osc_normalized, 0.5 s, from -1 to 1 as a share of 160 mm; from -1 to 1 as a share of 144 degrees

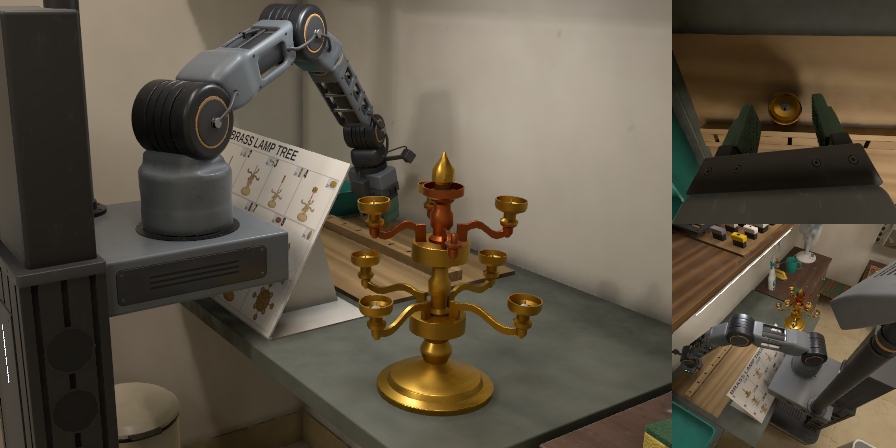R 610 254 61, 26 5 -96, 19 -98 0, 62. Base. Camera -419 -1151 533, 53 80 -28, 84 -55 1

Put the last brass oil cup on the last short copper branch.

[0.001, 0.003, -0.134, 0.000, 0.000, 0.000, -0.33, 0.000, 0.000, 0.000]
